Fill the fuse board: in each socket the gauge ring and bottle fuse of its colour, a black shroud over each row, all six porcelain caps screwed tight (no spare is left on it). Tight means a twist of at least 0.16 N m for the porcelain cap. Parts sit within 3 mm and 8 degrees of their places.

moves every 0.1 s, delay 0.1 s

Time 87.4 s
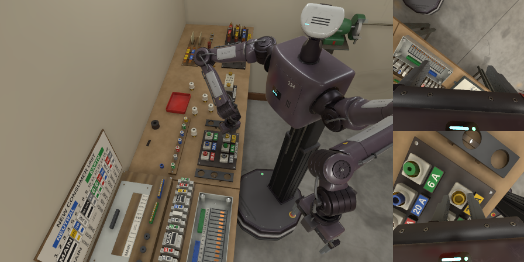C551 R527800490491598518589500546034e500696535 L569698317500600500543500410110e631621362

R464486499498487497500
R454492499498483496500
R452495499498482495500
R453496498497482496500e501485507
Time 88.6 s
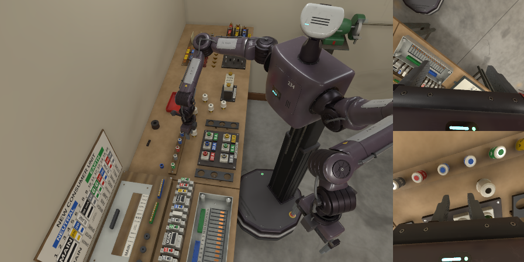C551 R472794485499600503533498594034e500684539 L569698317500600500543500410110e631621363

R477507499498491500500
R490506500499495501500
hold
R501500501500500500500
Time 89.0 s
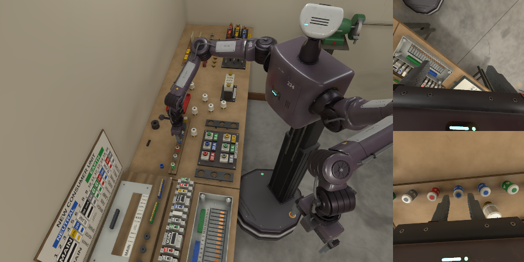C551 R460797484500600500519500598034e498686534 L569699317500600500543500409110e631621363

hold
R501500501
hold
hold
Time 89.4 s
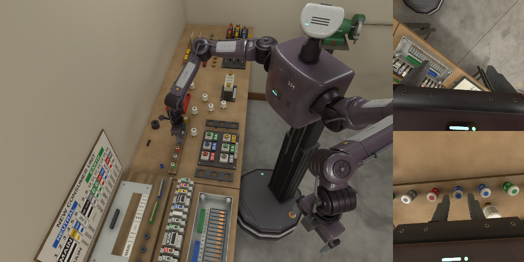C551 R460797484500600500519500598034e498686533 L569698317500600500543500410110e631621363

R501502501
R501506501
R501513501
R501516501500500500478e498507489
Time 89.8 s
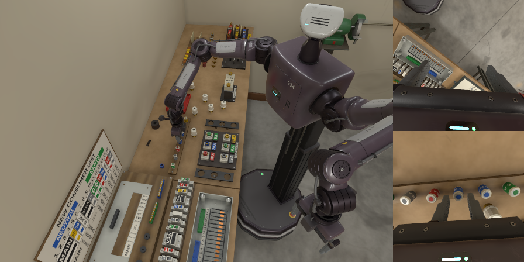C551 R460799484500600500519500598034e498687533 L569698317500600500543500410110e631621363

R500513501
R500507500
R501503501
hold
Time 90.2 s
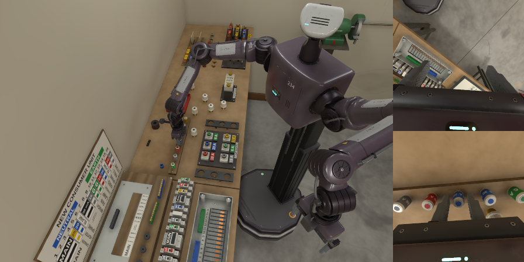C551 R460805484500600500519500598030e498689530 L569698317500600500543500410110e631621363

hold
R501499501500500500490
R501499501500500500490
R501497501
R501493501
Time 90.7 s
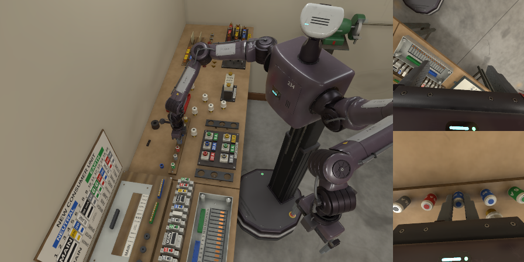C551 R460805484500600500519500598020e498689530 L569698317500600500543500410110e631621363

R504487500
R508479499
R518477497
R531480495
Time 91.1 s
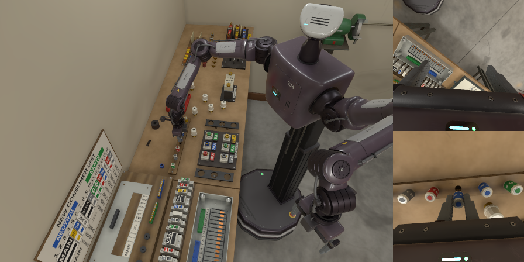C551 R462798483500600500519500598020e498686533 L569698317500600500543500410110e631621363

R541484493
R545487492
R545490491
R545491491e501497503
